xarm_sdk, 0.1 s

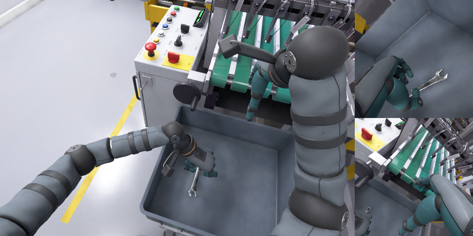R 520 -172 372, 0 0 -100, 100 0 0, 96, tips 15 -12 123, 21 106 124, 4 106 125, -13 107 122, -28 104 102. L 432 -109 40, 0 0 -100, 1 100 0, 16, tips 17 -25 107, 17 -68 107, 6 -44 74, -10 -40 66, -22 -39 59. Camera 175 -81 710, 56 14 -82, 29 -96 4
right.set_servo_cartesian([520.3, -171.9, 372.0, -179.9, 0.0, 90.0])
right.set_gripper_position(850)
right.move_thumb(14.9, -12.0, 123.1)
right.move_index(21.1, 105.6, 124.2)
right.move_middle(3.9, 106.3, 125.3)
right.move_ring(-12.6, 106.7, 121.6)
right.move_little(-28.2, 104.3, 102.2)
left.set_servo_cartesian([431.7, -109.1, 40.4, 179.9, -0.1, 179.5])
left.set_gripper_position(143)
left.move_thumb(17.0, -25.0, 106.6)
left.move_index(17.1, -68.4, 107.5)
left.move_middle(6.2, -43.8, 74.2)
left.move_ring(-9.9, -40.2, 66.3)
left.move_little(-21.6, -38.9, 59.2)

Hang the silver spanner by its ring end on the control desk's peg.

right.set_servo_cartesian([520.4, -171.7, 372.0, -179.9, 0.1, 90.0])
left.set_servo_cartesian([432.3, -108.5, 37.8, 179.9, -0.1, 179.5])
left.set_gripper_position(145)
left.move_thumb(17.1, -24.9, 106.6)
left.move_index(17.1, -69.0, 107.4)
left.move_middle(6.2, -44.0, 74.5)
left.move_ring(-10.5, -40.3, 66.1)
left.move_little(-21.3, -38.8, 59.1)
